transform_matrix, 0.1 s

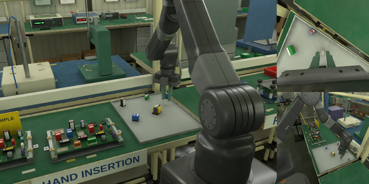R 581 -221 46, 0 0 -100, -88 -48 0, 20. Camera -296 487 588, 77 -48 -42, -53 -84 -1
matrix: 0.484 -0.875 -0.002 0.581 -0.875 -0.484 -0.002 -0.221 0.001 0.003 -1.000 0.046; gripper: 0.020

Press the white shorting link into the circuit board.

matrix: 0.484 -0.875 -0.003 0.580 -0.875 -0.484 -0.002 -0.221 0.000 0.003 -1.000 0.045
